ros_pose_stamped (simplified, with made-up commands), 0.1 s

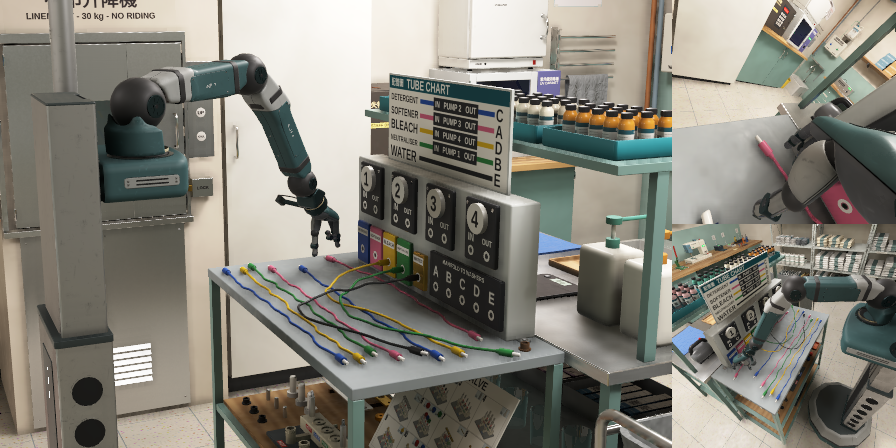R 636 343 55, 3 4 -100, 89 46 5, 56, tips 16 -1 125, 15 98 126, 6 43 74. Camera -388 -2023 707, 40 89 -22, 91 -41 0
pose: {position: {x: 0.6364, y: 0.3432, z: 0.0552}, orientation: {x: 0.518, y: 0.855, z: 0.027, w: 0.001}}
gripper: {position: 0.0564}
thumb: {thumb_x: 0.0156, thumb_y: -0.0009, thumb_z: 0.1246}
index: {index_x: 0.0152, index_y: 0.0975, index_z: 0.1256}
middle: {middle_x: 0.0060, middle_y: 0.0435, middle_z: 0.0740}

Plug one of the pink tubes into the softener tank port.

pose: {position: {x: 0.6394, y: 0.3440, z: 0.0551}, orientation: {x: 0.544, y: 0.837, z: 0.046, w: -0.018}}
gripper: {position: 0.0418}
thumb: {thumb_x: 0.0156, thumb_y: 0.0101, thumb_z: 0.1246}
index: {index_x: 0.0152, index_y: 0.0865, index_z: 0.1256}
middle: {middle_x: 0.0064, middle_y: 0.0428, middle_z: 0.0736}
